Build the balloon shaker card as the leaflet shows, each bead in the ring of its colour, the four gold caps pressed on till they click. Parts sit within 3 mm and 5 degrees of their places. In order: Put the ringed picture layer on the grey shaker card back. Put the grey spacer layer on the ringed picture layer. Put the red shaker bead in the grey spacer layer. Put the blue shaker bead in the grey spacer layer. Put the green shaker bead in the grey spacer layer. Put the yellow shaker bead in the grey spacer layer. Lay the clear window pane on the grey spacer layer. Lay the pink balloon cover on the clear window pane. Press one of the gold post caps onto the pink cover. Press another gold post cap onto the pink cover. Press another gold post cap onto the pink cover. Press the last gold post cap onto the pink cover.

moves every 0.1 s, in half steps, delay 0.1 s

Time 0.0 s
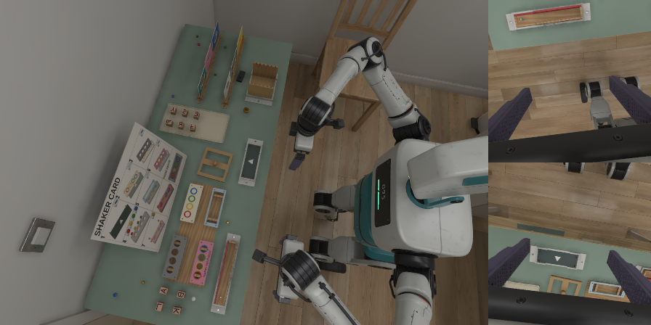C570 R553728344500600500482500402128e600674401 L536721248500600500518500598128e586667193

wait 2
L500500496
L501498488
L502496480498498502500
L500494472498496504500e519494488
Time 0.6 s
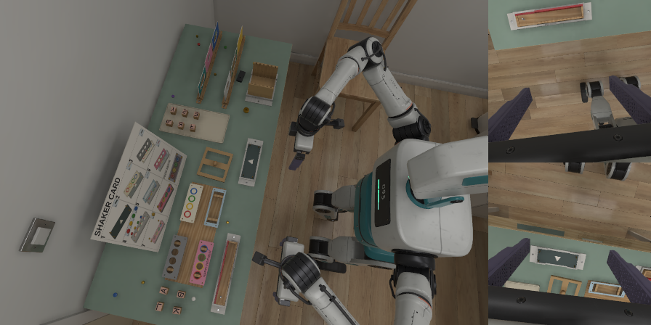C570 R553728344500600500482500402128e600674401 L536721246500600500518500598128e586668192

L501494466e525494484
L503494460500498504500e528498480
L506496452498496504500e532500479
L509496447498494504500e534500477
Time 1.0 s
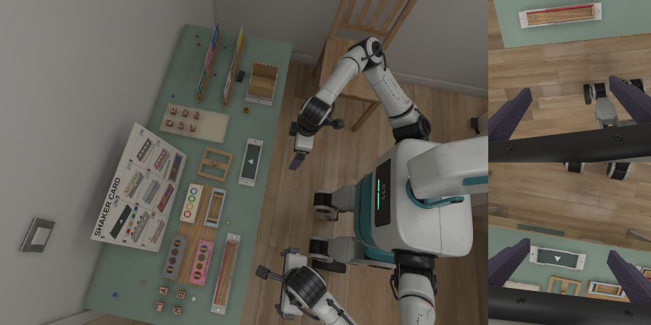C570 R553728344500600500482500402128e600674401 L536720238497600499515502599128e591667189

L511496445e538504473
L513498443500496502500e541508471
L517502441502496502500e543512470
L521506442502498502500e545516468
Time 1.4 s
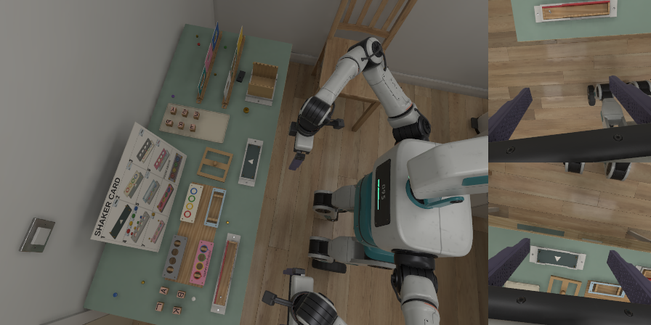C570 R553728344500600500482500402128e600674401 L539720223494600499511501599128e602669180

L523512442504500502500e545522468
L525518446504500500500e545526468
L526522452506502499500e541530469
L528526460508504499500e539538469
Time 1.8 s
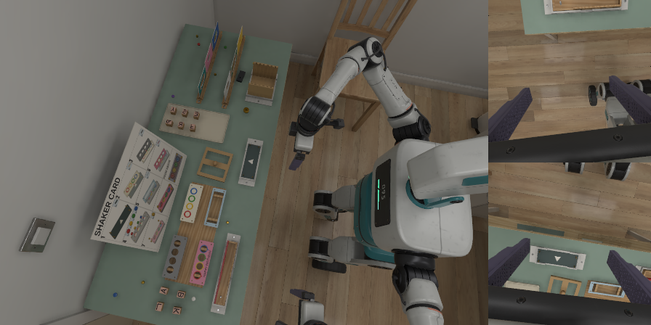C570 R553728344500600500482500402128e600674401 L544723212493600503511498599128e610674174

L527534468510506499500e535544471
L526538478510510499500e529548472
L525542490510514499500e522550476
L522544502512518499500e516554479
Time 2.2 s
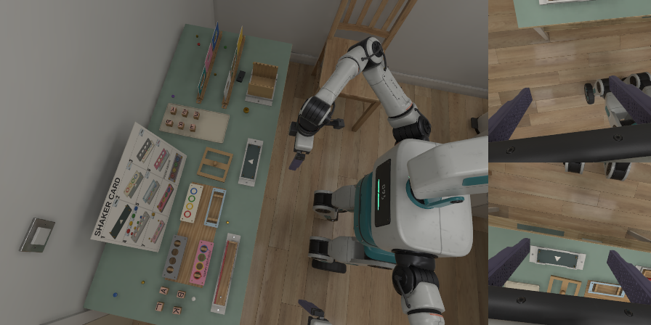C570 R553728344500600500482500402128e600674401 L549730206494599512518489598128e617684167

L517546512512522499500e508556483
L516544523512524499500e499556486
L513542535512528499500e489556489
L510540543510532501500e478552494
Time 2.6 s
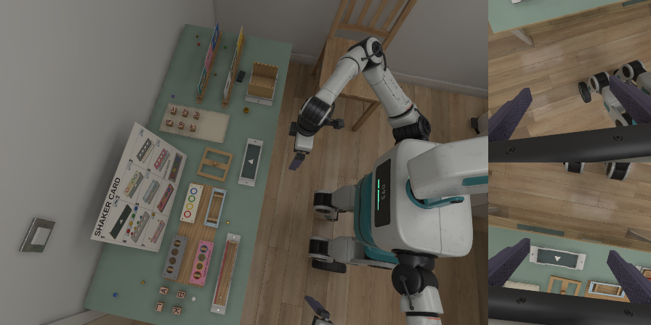C570 R553728344500600500482500402128e600674401 L553740210497597523535479591128e619697163

L510538549510534503500e472550498
L507532557510536505500e468548499
L507526561508538505500e459544504
L507522561504540504500e455538508
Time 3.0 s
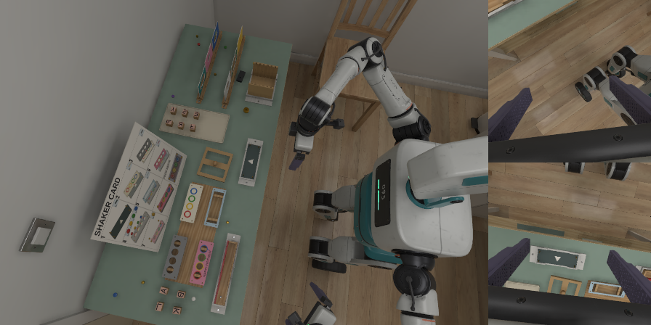C570 R553728344500600500482500402128e600674401 L556749223503595530562474574128e611711163

Re500494500 L507518561501542506500e453526512
L509514559499542508500e453516512
L509508557499542510500e452510516
L509508553497540508500e452502516
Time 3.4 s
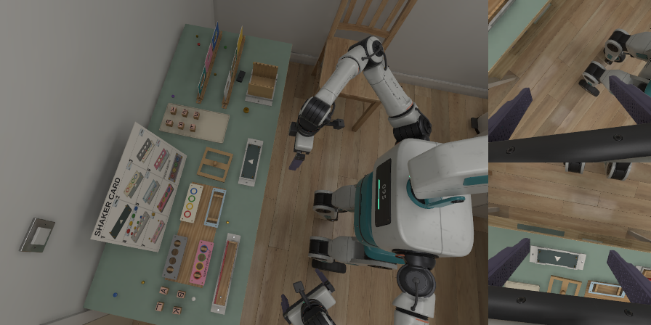C570 R553728344500600500482500402128e600673401 L558752236507596529584479550128e601715166

L510506545495538510500e454492518
L511504539493538509500e458490518
L511502535491536509500e458486518
Re500498500 L510502529489532509500e464480519
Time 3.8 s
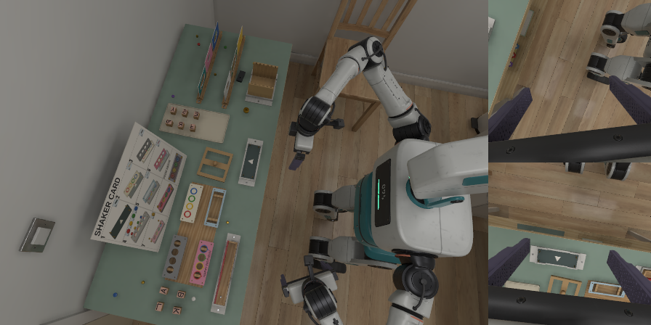C570 R553728344500600500482500402128e600674401 L560753245508597522595486528128e593714170

L508502523489530509500e470476519
L509502517489528507500e472476520
L507500513489526507500e477478516
L505500508489522507500e481478514
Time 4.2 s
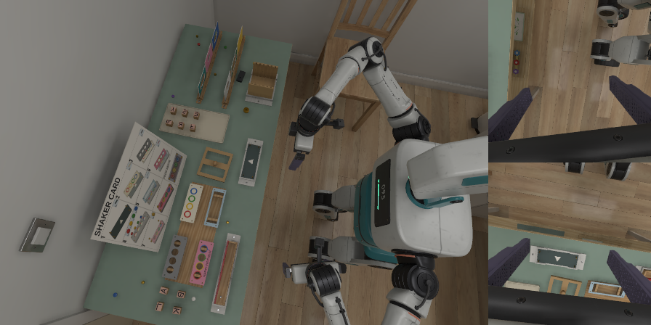C570 R553728344500600500482500402128e600674401 L562754249505599512600494506128e586709174

L505502507490520505500e483480513
L504500504492516505500e487480513
L502500502492514505500
L502500500494512503500e493486507
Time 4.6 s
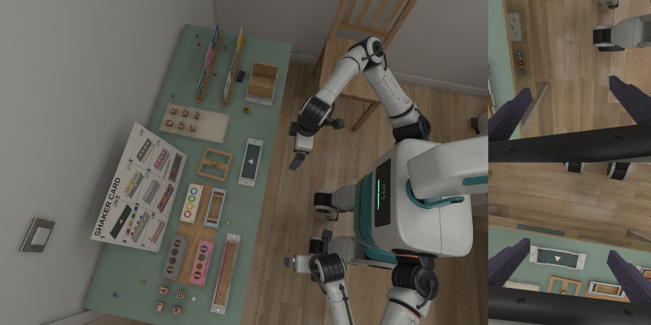C570 R553728344500600500482500402128e600673401 L563754251502600504600499492128e582704178

L502500500496508502500
L500500500496504502500
L500500500
L500500500500502500500
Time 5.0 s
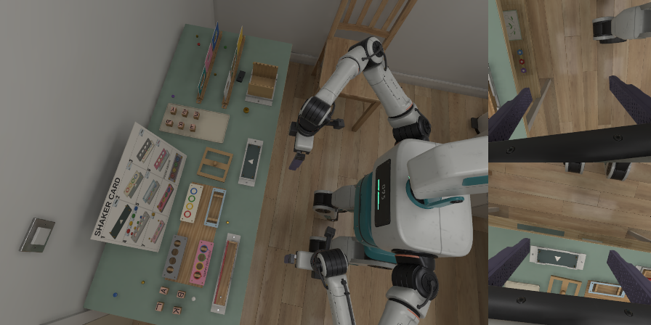C570 R553728344500600500482500402128e600674401 L563754251500600500599500486128e580702179

hold
hold
hold
B500500497
B502500490
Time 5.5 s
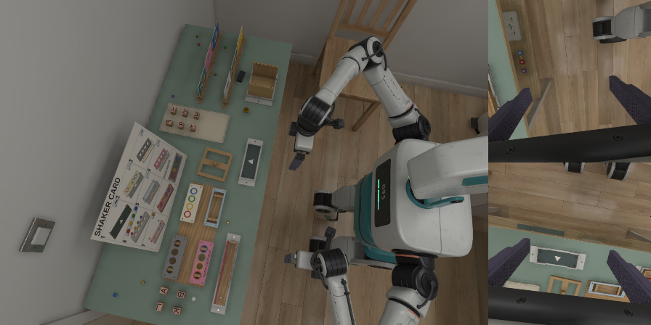C570 R553728344500600500482500402128e600674401 L563754251500600500599500485128e580702179

B503500480
B505500470
R500500502 L500500502 B506500461
B507500453
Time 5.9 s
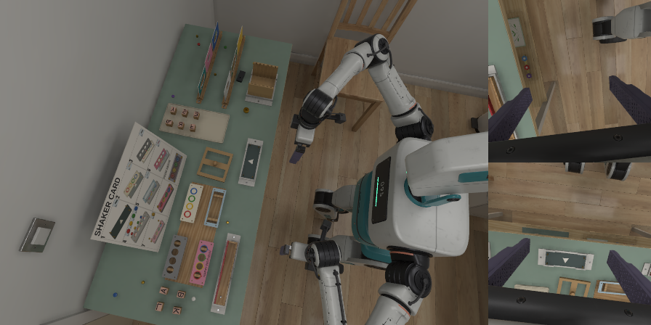C570 R555728351500600500475500403128e605674404 L558754258500600500598500478128e572702184

B508499446
R502500502 B509499440
L500500502 B510499434
B511500429
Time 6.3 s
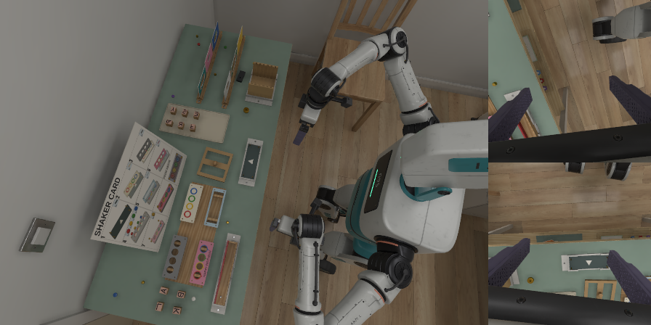C570 R563728369500600500459500409128e620674412 L549754276500600500592500462128e551702200

B511500425
B511499423
B512499422
B512499421
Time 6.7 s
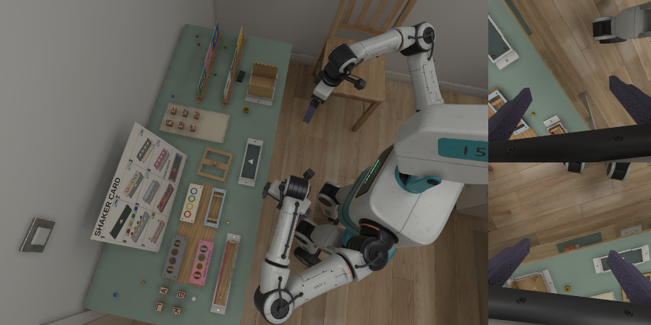C570 R580728391500600500436500423128e649674418 L542754305500600500579500439128e522702235

B511499422
B511499425
B511499428
B510499433
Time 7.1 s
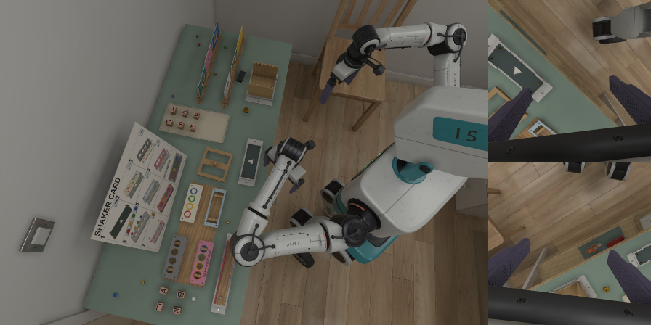C570 R600728407500600500420500440128e673674417 L543754332500600500562500422128e507702269

B509500438
B508500444
B507500452
B506500460
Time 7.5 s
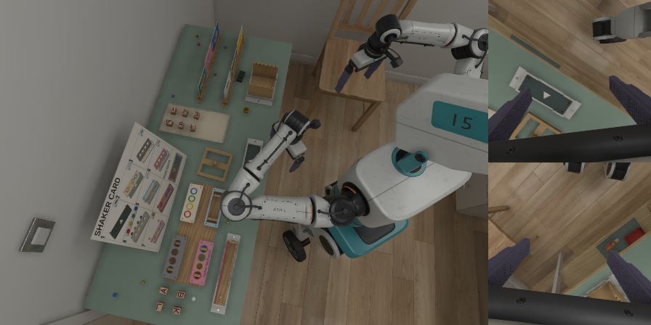C570 R615728415500600500411500454128e687674413 L547754350500600500549500413128e501702290

B505500468
R498500498 B504500477
B502500487
R498500500 L498500498
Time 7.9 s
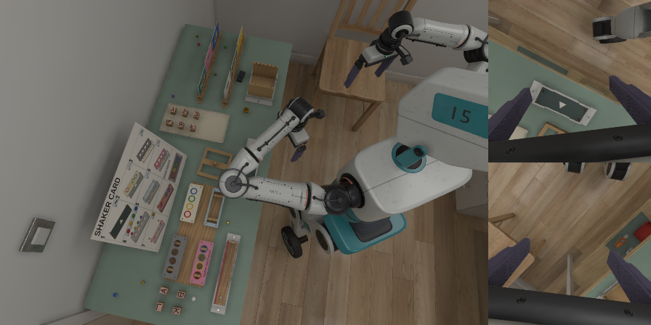C570 R623728418500600500408500462128e697674410 L550754360500600500541500409128e499702306

hold
hold
hold
hold
B502500503
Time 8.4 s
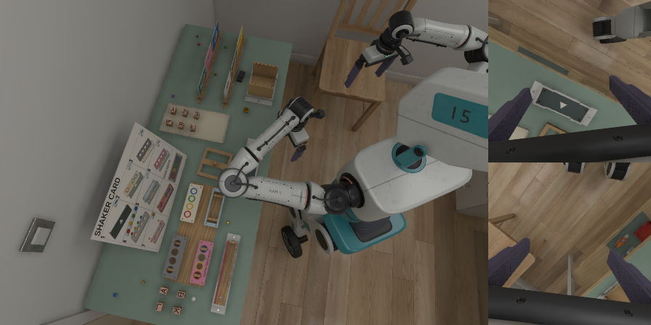C570 R623728418500600500408500462128e697674409 L550754360500600500541500409128e499702307

B506500511
B511500521
B516501532
R498500500 L498500500 B521501541
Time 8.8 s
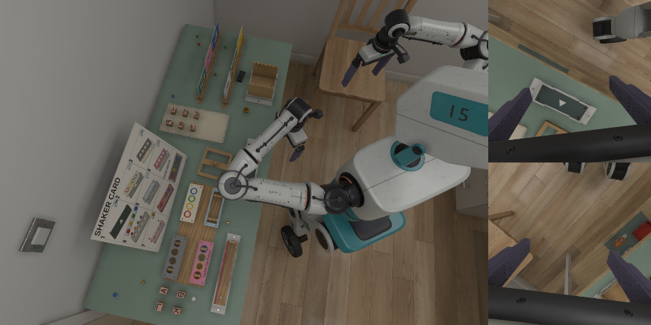C570 R619728420500600500409500459128e693674414 L548754359500600500544500410128e498702305

R496500500 B526501549
B530501556
L500502500 B533502563
B536502568
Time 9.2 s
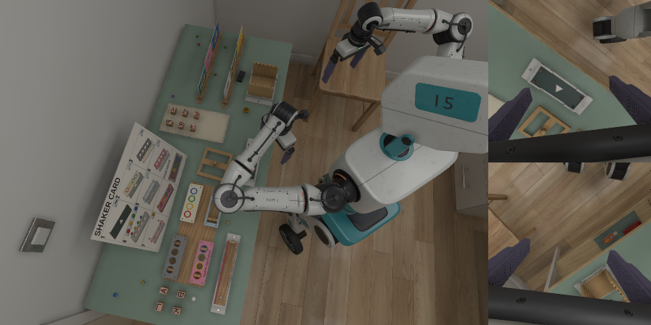C570 R597728426500600500416500446128e671674431 L536754355500600500557500418128e496702294

L498500498 B538503573
B539503576
B540503577
B540503578
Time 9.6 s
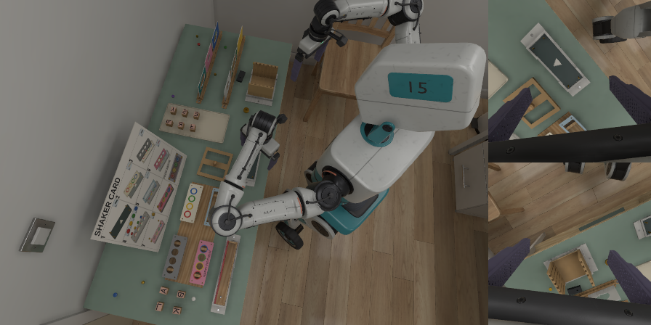C570 R564728429500600500430500428128e635674450 L520754346500600500574500433128e494702277

B540503577
B539503574
B537502571
B534502566
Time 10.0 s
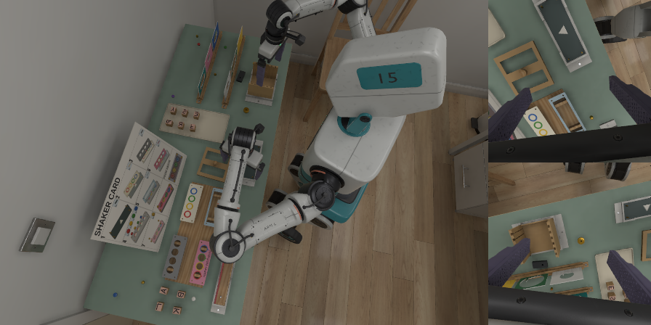C570 R529728424500600500449500414128e592674461 L505754333500600500588500452128e497702260

B531502560
B527502553
B523501545
B519500536
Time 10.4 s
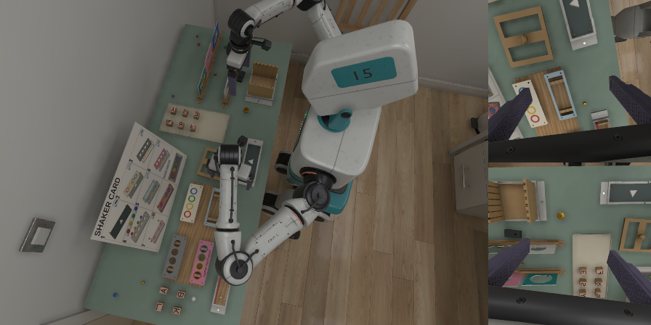C570 R502728414500600500466500406128e558674463 L496754320500600500595500469128e502702247

L502500502 B514500527
B509500517
R502500502 L500500502
hold
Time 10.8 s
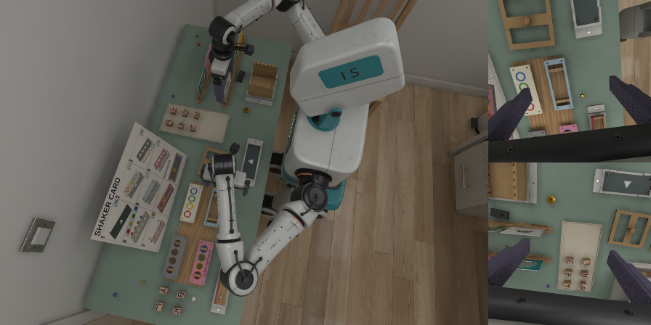C570 R490728408500600500475500403128e541674461 L493754314500600500598500478128e505702242

hold
hold
R500500498
hold
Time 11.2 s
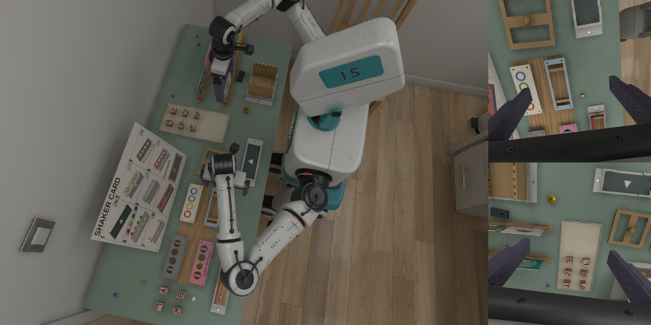C570 R491728408500600500475500403128e542674462 L493754315500600500598500478128e505702242

hold
hold
L478514496500500500460
L455530492500500500460
L433548488500500500460
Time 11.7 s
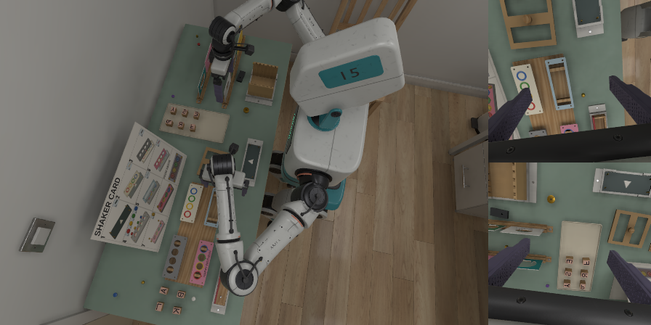C570 R491728408500600500475500403128e542674462 L491755314500600500598500478128e505703242

L415560487500498500500
L405570486500498502460
L403576483500498502478
L413578484e485520515
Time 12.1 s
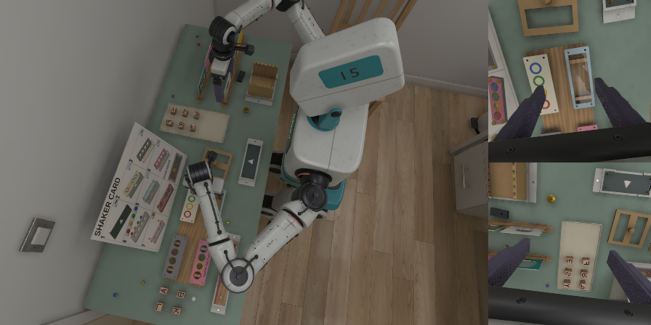C570 R491728408500600500475500403128e542674462 L473768312501600500598499479073e502709243

L427574488
L452562494
L476546498
L490524499
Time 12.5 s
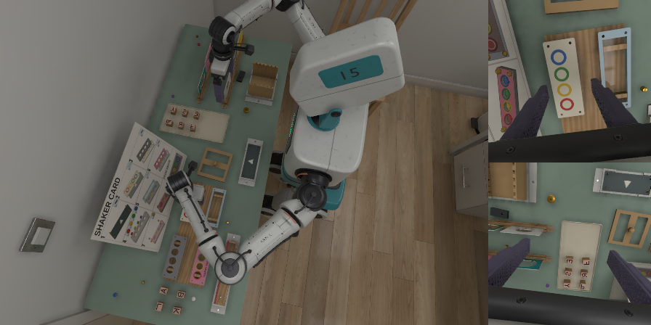C570 R491728408500600500475500403128e542674462 L458784309502600500598498479070e499713247

L498506500
hold
hold
hold
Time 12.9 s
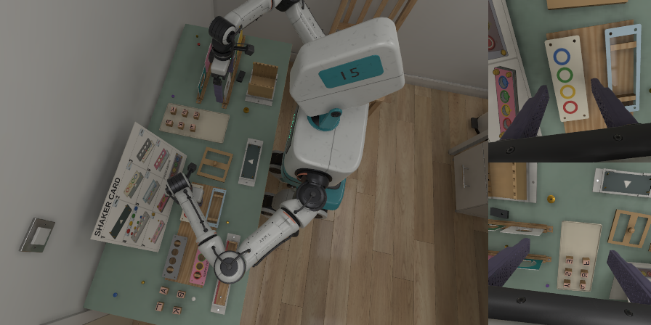C570 R491728408500600500475500403128e542674462 L457787309501600500598499480070e499714247

hold
L500512502
L500524502
L498530500
L498526500500498502500
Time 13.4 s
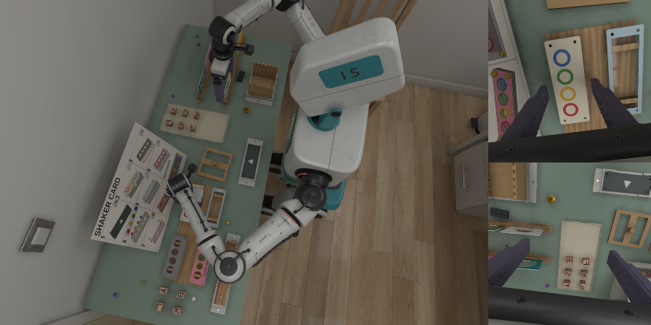C570 R491728408500600500475500403128e542674462 L457790309500600500598500480070e499716248

L500518500
L502510500500500500500
L500506500
hold
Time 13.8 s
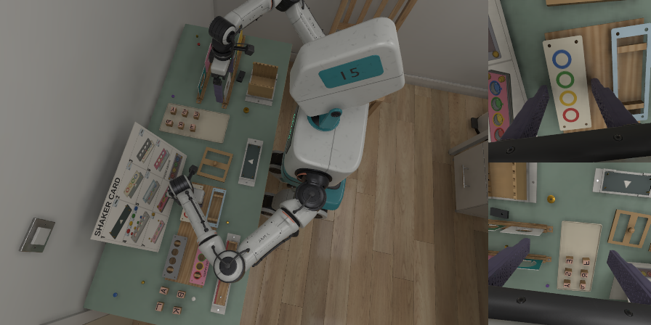C570 R491728408500600500475500403128e542674462 L457794309500600500598500480070e499717248

L500500500
L500500500500500500485
hold
hold
hold
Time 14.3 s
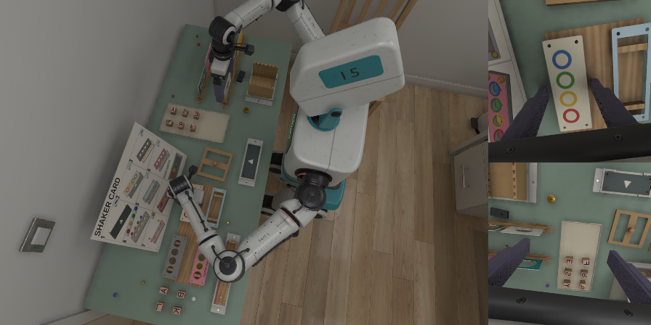C570 R491728408500600500475500403128e542674462 L457794309500600500598500480069e499717248

hold
hold
R492510521500502502460 L500486500
R482522545500502502460 L504472502
R474534570502504504460 L517460514
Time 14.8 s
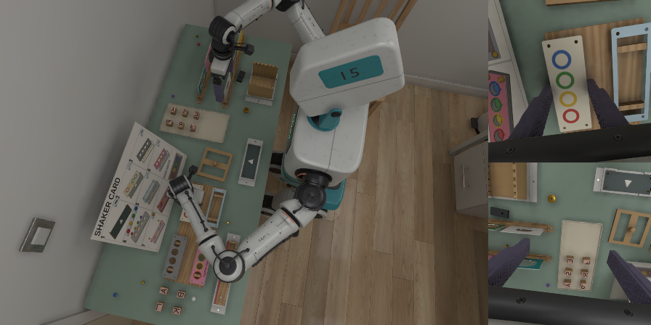C570 R490729410499600500474500403128e542674463 L457793309500600500598500480057e499717248

R466542587503508508500 L534456527
R461548599503510510500 L558462545e493482505
R457550607505512512460 L577474561e487484513
R456550609505512514460 L586486568
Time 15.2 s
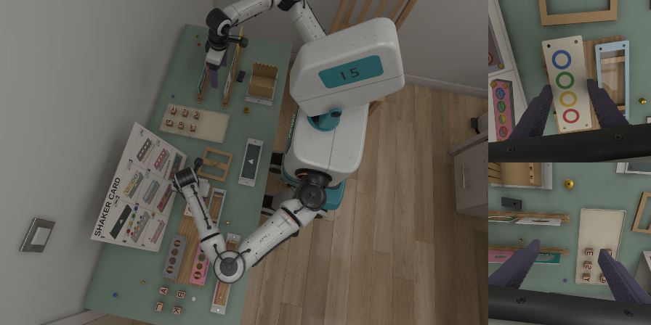C570 R483738428495600501469500405088e547682471 L464784315499600500598501480057e498714248

R457550607507514515464e527528531 L588492570
R457550607507516515500e526526526 L588496570
R456550609507514517500e522528524 L588500570
R456550611509514517500 L590502570
